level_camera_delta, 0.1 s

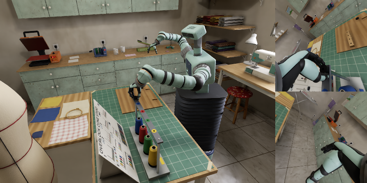R 140 466 1711, 0 100 0, -89 0 45, 81, tips 13 -10 103, 18 89 104, 3 90 105. L -33 488 823, 1 100 0, 80 -1 -60, 25, tips 12 -20 105, 20 -57 106, 5 -58 105. Base. Camera 1607, -2 48 88, 100 4 0

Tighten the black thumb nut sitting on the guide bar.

R501500500500500500500 L500500501499448500504t501502500i500496500m500497500 B500500500
